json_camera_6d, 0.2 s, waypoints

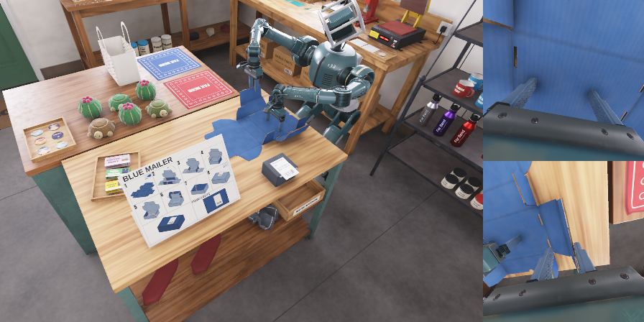R 69 -419 1696, 2 74 67, -56 -55 62, 40. L 178 -204 1652, -5 70 72, -56 -61 56, 100. Base. Camera 1054, 4 -69 -72
{"right": {"position": [0.069, -0.419, 1.696], "rotation": [-0.828, 0.388, -0.405, -0.560, -0.549, 0.621], "gripper": 0.040}, "left": {"position": [0.178, -0.204, 1.652], "rotation": [-0.827, 0.374, -0.419, -0.560, -0.612, 0.558], "gripper": 0.100}, "base": [0.000, 0.000, 0.000]}

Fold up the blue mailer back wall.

{"right": {"position": [0.111, -0.449, 1.698], "rotation": [-0.823, 0.395, -0.409, -0.568, -0.550, 0.612], "gripper": 0.003}, "left": {"position": [0.178, -0.196, 1.660], "rotation": [-0.828, 0.376, -0.417, -0.559, -0.615, 0.556], "gripper": 0.100}, "base": [0.000, 0.000, 0.000]}
